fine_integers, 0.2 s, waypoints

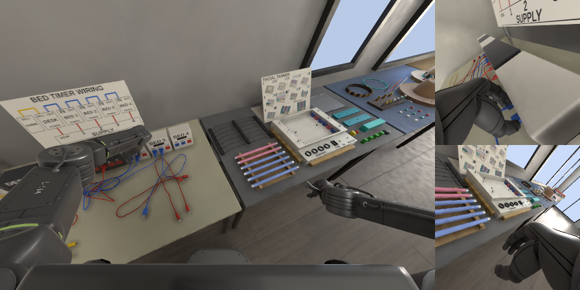R 359 -379 133, 10 10 -99, 71 -71 0, 27, tips 13 19 104, 17 59 105, 3 59 105, -11 59 102, -23 62 91. L 576 441 73, 17 6 -98, 34 -94 0, 31, tips 13 -19 104, 17 -60 105, 3 -65 106, -11 -60 102, -23 -62 91. Base. Head 0 50. Camera 131 0 705, 64 0 -77, 0 -100 0
35880,-37930,13287,-28502,-11812,-1997,2737,1268,1942,10417,1748,5932,10550,320,5946,10507,-1070,5946,10231,-2271,6152,9136,57614,44101,7326,-30537,-5297,-2822,3063,1270,-1912,10439,1724,-5965,10481,337,-6504,10567,-1056,-5957,10191,-2310,-6165,9140,0,0,0,11,8782

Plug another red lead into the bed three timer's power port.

35885,-37952,13288,-28493,-11808,-2000,2774,1266,1952,10418,1737,6011,10567,317,5960,10480,-1068,5917,10197,-2273,6074,9173,52935,42903,11651,-31150,-1676,-2587,2807,1263,-1927,10440,1720,-5950,10480,337,-6059,10511,-1053,-5964,10188,-2307,-6172,9137,13,-10,-2,0,8783
